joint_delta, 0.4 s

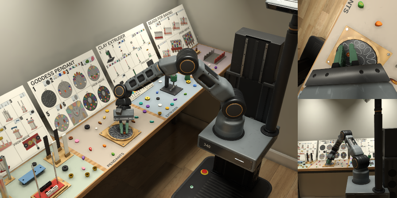R joints 57 40 86 39 65 62, 429 -365 818, 44 37 -82, 65 -76 0, 14. Torso joints 359. Base. Camera 1399 518 1879, -66 -50 -56, -60 80 0

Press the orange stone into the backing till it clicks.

R453468498349458629486 B500500500
